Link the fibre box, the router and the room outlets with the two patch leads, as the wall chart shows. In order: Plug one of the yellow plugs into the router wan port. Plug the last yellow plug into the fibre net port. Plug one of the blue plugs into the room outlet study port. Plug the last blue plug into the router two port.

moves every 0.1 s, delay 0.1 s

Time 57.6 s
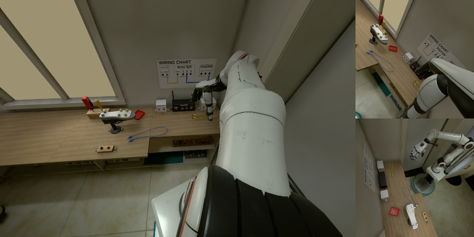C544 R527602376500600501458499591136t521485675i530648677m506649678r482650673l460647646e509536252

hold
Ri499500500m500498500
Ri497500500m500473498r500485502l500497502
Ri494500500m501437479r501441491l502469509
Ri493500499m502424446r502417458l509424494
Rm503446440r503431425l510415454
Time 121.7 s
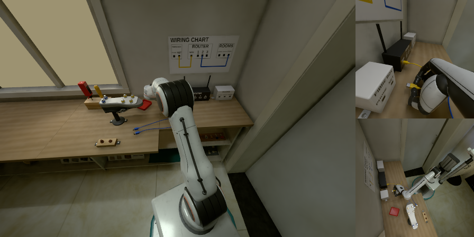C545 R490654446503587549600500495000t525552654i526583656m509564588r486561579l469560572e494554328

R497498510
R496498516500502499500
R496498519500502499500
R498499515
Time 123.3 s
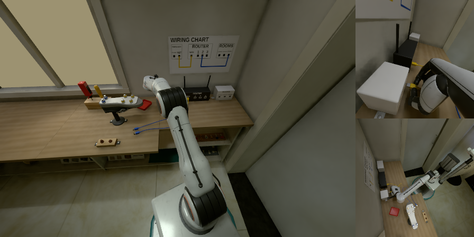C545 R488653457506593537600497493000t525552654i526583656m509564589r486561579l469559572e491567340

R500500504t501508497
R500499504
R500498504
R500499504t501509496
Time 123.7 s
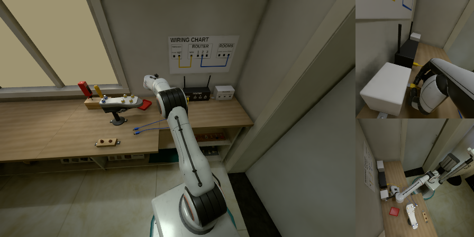C545 R488653459505593536600497493000t524552654i526583656m509564589r486561579l469559572e491569341

R500500504t502511495i502489494
R500499499t502513494i502487493
Rt502514494i502486493
hold
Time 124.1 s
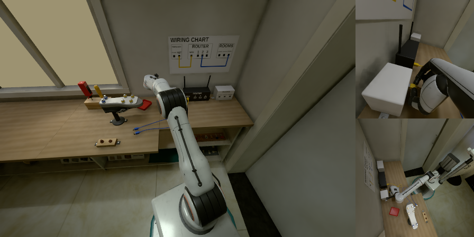C545 R488653459505593537600497493000t524552654i526583656m509564589r486561579l469559572e491570342

hold
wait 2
Rt502516492i503484492
R500499500500501500500t502518491i503483490
R499499502499502500500i503482490
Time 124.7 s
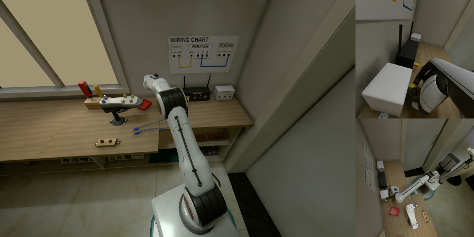C545 R488653459505593537600497493000t524552654i526582657m509564589r486561579l469559572e491570342

R498499504499503500500t502515493i502485492l501500499
R499499505500503500500t502511495i502489494m500500499r499501499
R499499506500503500500t503513494i503487493
R499498507500502500500t503515493i503485492
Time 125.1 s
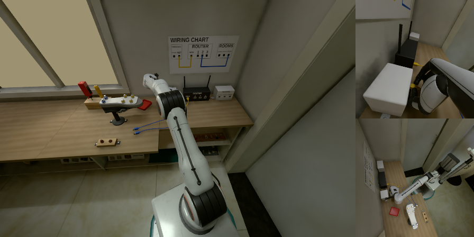C545 R488653460507593535599497488000t523552654i525583657m509564588r485561579l469560572e490575345

R499499507500501500500t504516493i503483491m500500501l500500501
R499498507t505517492i503481490
R499498507
R499498508i504480489
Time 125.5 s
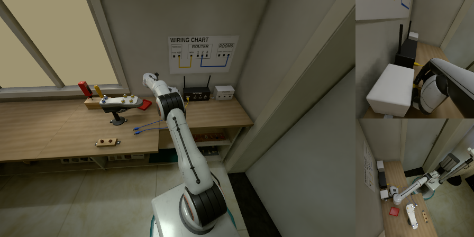C544 R487653462508594535599497486000t521553654i525584657m509564589r485562579l468560572e489577346

R499498507
R499498507
R499498507500499499500
hold
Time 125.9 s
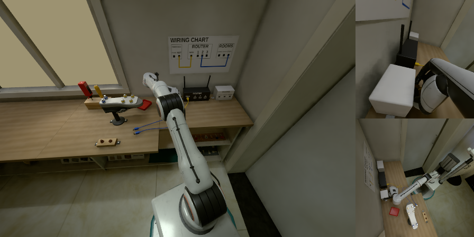C544 R487653463508593535599497485000t521554653i525584657m509564589r485562579l468560572e489579348

hold
hold
hold
R499498500
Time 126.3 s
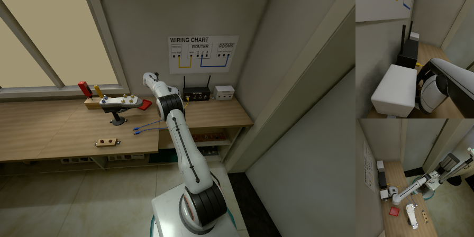C545 R487653463508593535599497486000t521554653i525584657m509564589r485562579l468560572e489579348

R500498498
hold
hold
R499497498
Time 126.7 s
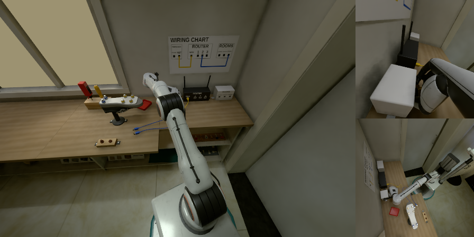C545 R487653463508593535599497486000t522554653i526583657m509564589r485562579l468560572e489578347

R499497497
hold
hold
R500499499
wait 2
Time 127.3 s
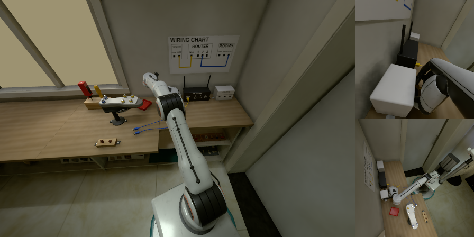C545 R488653463508594535599497487000t522553654i526583657m509564589r485562579l468560572e489578346

Rt504517491i504481489
R500499499
hold
R500498501
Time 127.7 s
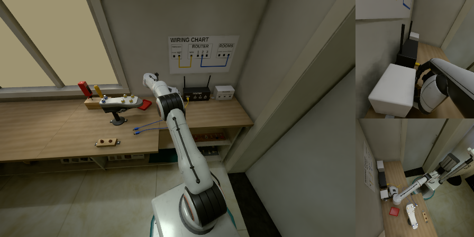C545 R488653462508594534599497486000t524554653i532583657m509564589r485562579l468560572e489578347

hold
Rt502516492
R500497501t501508496i497490495
R499496500t500499500i500499500
Ri501501500r501500500l499500500
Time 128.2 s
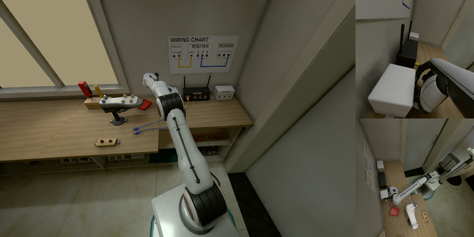C545 R488653462508594534599497486000t523553654i531583657m509564589r485562579l468560572e489578346

Rt501498500i501501500
R499497500t501498499i501502499
R500497500500500500500t500496500i499502499m500499502r499499501l501499501
Rt500493501i496504499m500499507r499497506l503496504
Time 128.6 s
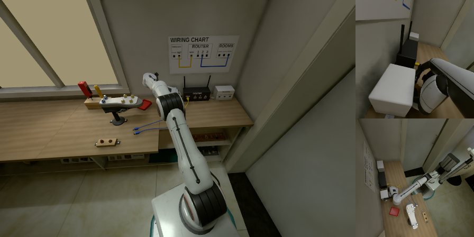C545 R487653462508594534599497486003t524551653i533586658m509564589r486562579l467559572e489577346

Rt501493501i494503499m500497510r500498505l502499504
Rt501493501i494501499m500498511r500498509l502498508
Ri497499500m499500508r500499506
Rt502496502i498499500m499501505r500500505l500499503
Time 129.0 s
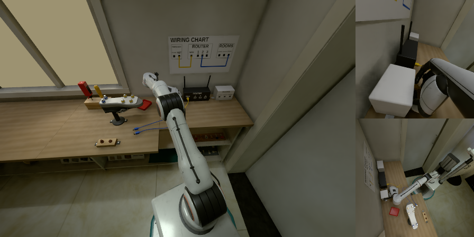C545 R487653462508594534599497486009t523545654i526589656m509561601r486558587l469556579e489577346

Rr500500503l500500503
Rm500500502r500500503
Rt503498501
Rt503499501r500499502l501500502
hold
Rt503499501
R500494499
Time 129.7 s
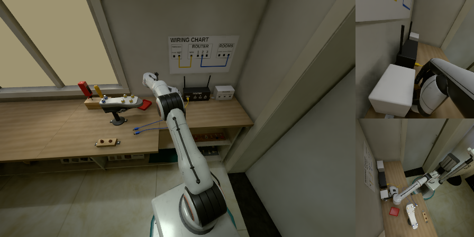C545 R487652462508594534599497486010t524544655i525589657m509562605r486557593l470556585e489577346

R501486496t503499501
R503475489497497504500
R506468480492491509500t502500500
R510466474488486513500t499501499
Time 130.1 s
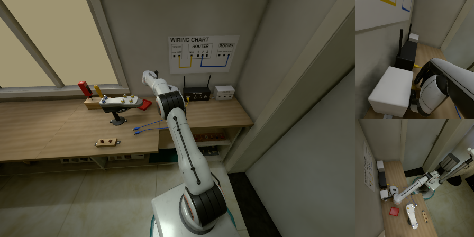C545 R487647460505594533599498488011t526543656i525589657m509562605r486557594l470556585e491572343

R511469471486482516500t498502499
R510475471486480517500
R509479470488479518500
R507483470491478518500
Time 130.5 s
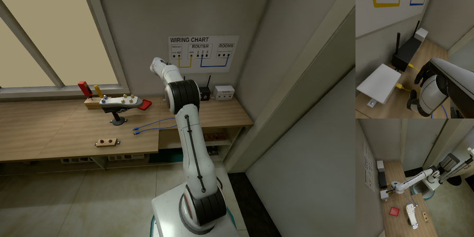C545 R490635447479597513597520512009t525545655i525589657m509562605r486557594l470556585e502555332

R504486470494477518500
R501489470496478518500
R498492470498478518500
R496495470501477517500
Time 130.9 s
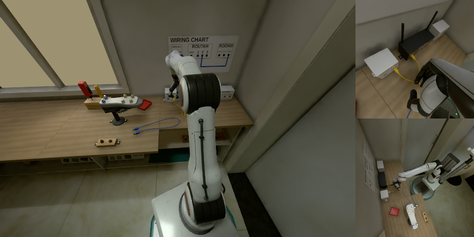C545 R489628432451586490576548543009t525545655i525589657m509562605r486557594l470556585e514543317

R494497469505477517500
R492499468508478517500
R490500467510479517500
R487501466513480515500
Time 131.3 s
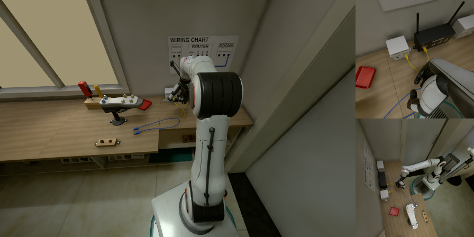C545 R486627420438575478548558566009t525545655i525589657m509562605r486557594l470556585e517539308

R485502465517482514500
R482504462520483512500
R479506461522485509500
R476508462524487505500
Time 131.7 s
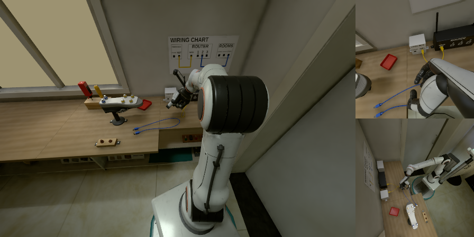C545 R478628405431568476514545588009t525545655i525589657m509562605r486557594l470556585e519534293

R473511464524488501500
R470514466522489498500
R466516467521488496500
R462519468520487493500
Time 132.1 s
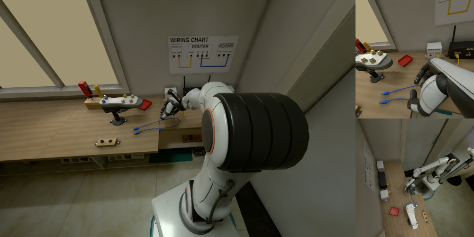C544 R465633390434575490493507599009t525545655i525589657m509562605r486557594l470556585e519533274

R456524471518486490500
R453528473515485489500
R458526480509486491500
R466522486504489494500
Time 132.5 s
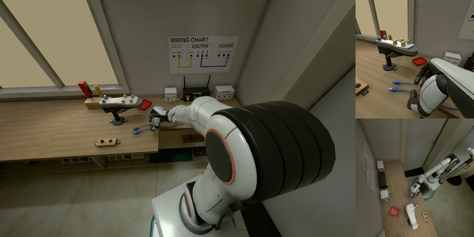C544 R450642380446584497474487596009t525545655i525589657m509562605r486557594l470556585e520533273

R477515492501493497500
R487508495499496500500
R494503498
hold
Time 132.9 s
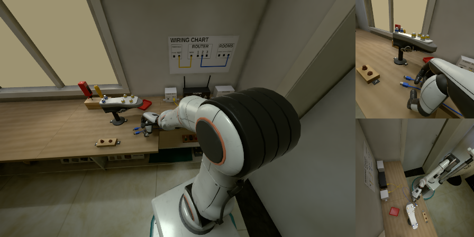C544 R440650375453588494463486592009t525545655i525589657m509562605r486557594l470556585e517533279

hold
hold
R495501501
R489502503500499499500
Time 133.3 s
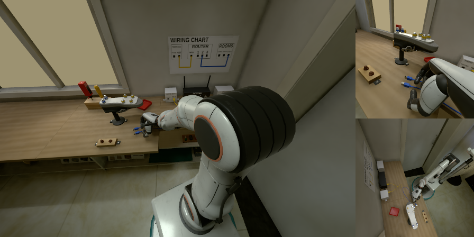C544 R438650375452587494462486592009t525545655i525589657m509562605r486557594l470556585e517533281

R483505506
R480508508500498499500
R482513506
R486515505501499500500
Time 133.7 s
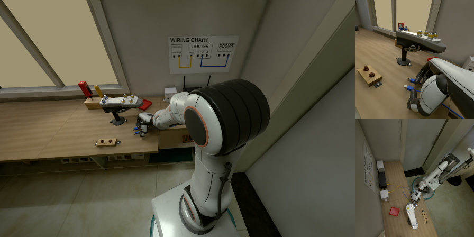C544 R431653378454588492460487591009t525545655i525589657m509562605r486557594l470556585e514533286

R493512502
R498508501
R500503500
hold
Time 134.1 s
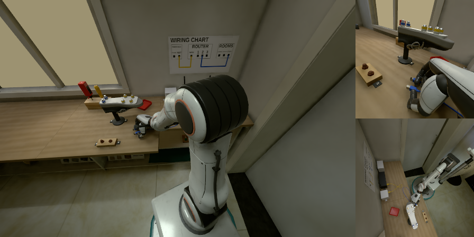C544 R428658379454588493459486590009t525545655i525589657m509562605r486557594l470556585e510535293

hold
hold
R502500499
R502501499
R501502499
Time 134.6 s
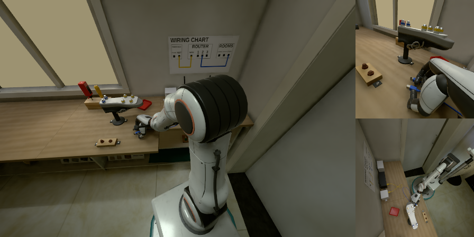C544 R428659379454588493460486590009t525545655i525589657m509562605r486557594l470556585e510535293

R500504500500499500500
R500504500
R501499499500500500500
hold
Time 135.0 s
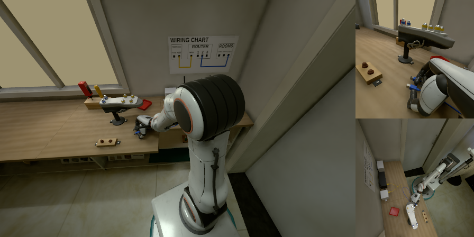C544 R428660379453588493459486590008t525545655i525588656m509562605r486557594l470556585e509535294

hold
hold
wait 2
R500498500
R501498500
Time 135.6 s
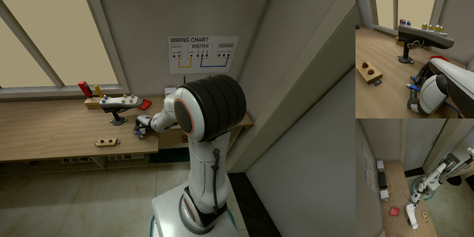C544 R428659379453588493459486590009t525545655i525588656m509562605r486557594l470556585e510535293

R502498497499498500500
R504499494498496500500
R507498490497493499500
R510499486496491499500
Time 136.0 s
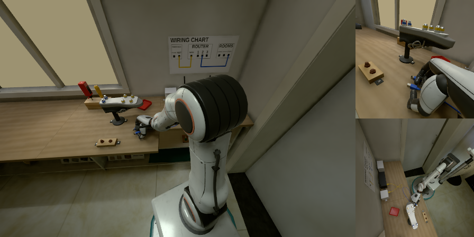C544 R429659377454588490456487589009t525545655i525588656m509562605r486557594l470556585e510535293

R510500484496490499500
R510500484496490499500
R508500487496492499500
R506500492497495499500
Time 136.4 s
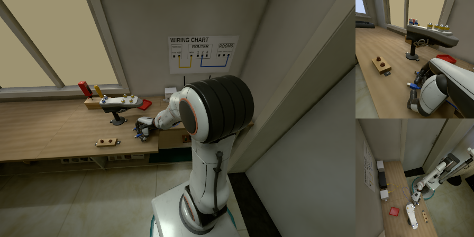C544 R433659371457588480444492583009t525545655i525589657m509562605r486557594l470556585e512534292

R503500496
Ri500499500
hold
hold
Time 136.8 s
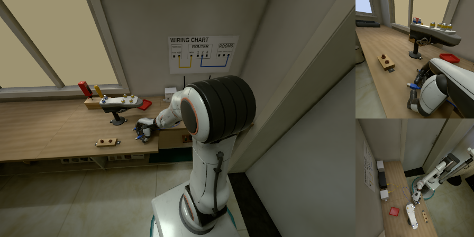C544 R435659368459588476441495580009t525545655i525589657m509562605r486557594l470556585e512534292

hold
hold
R499498501499499496500t500505500i501495500
R498496501498498492500
R497495502498497489500t500501500i500499500
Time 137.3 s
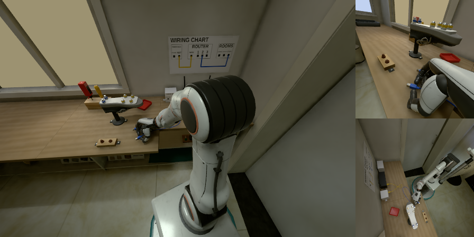C544 R434659368461589475440497580007t525546655i525587657m509562605r486557594l470556585e512534292

R497495502498497487500t500503498i500496498m500500499r500500499l500500499
R496494503498496486500t500498500i500499500m500500501r500500501l501500500
R496494503498496485500t500503498i500495498m500500498r500500498l500500498
R496495503498497485500t500500501i500500501m500500501r500500501l500500501
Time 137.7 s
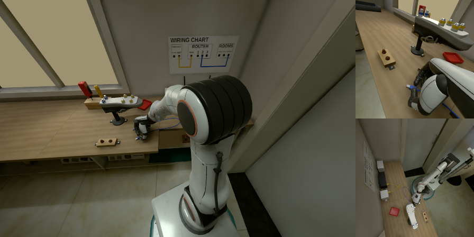C544 R434657369482594470437513577002t525549654i526583656m509562605r486557594l470556584e510535293

R496496503498496484500t500503499i500498499m500500499r500500499l500500499
R496496503498496484500t500500501i500501501m500500501r500500501l501500501
R497499503498497488500
R499503502499499494500
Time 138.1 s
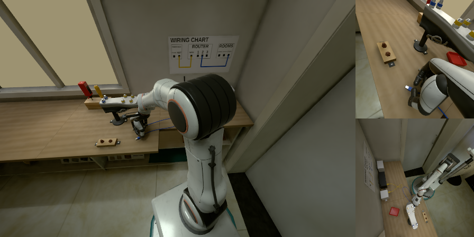C545 R433656370502594467438528573000t525551654i526582656m509561604r486557593l470556584e506536296

hold
hold
hold
R501500499500499500500
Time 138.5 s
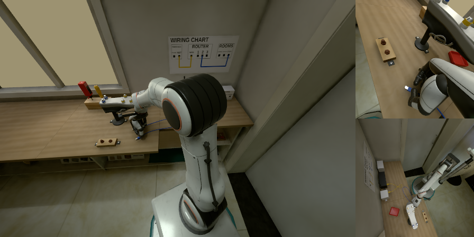C545 R433657371508594466439532573000t525551654i526583657m509561605r486557594l470556585e504537298

R502501498501499500500
R503502497501499500500
R502502498
R501503500
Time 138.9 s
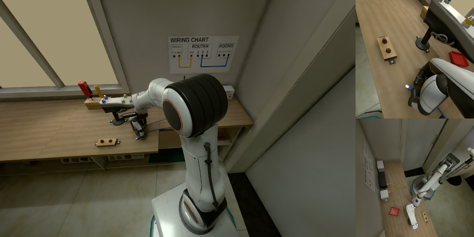C544 R434658370509594467438531572000t525551654i526583657m509561605r486557594l470556585e504537297

R500504500
R501504499
R501499499
Rt500500501
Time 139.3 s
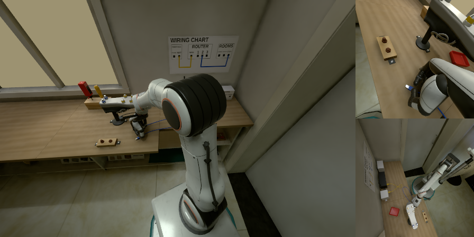C544 R433659370508594467438531572001t525550654i526583657m509561605r486557594l470556585e504537298

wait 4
R501500499
R502500498
hold
R502500498500501500500
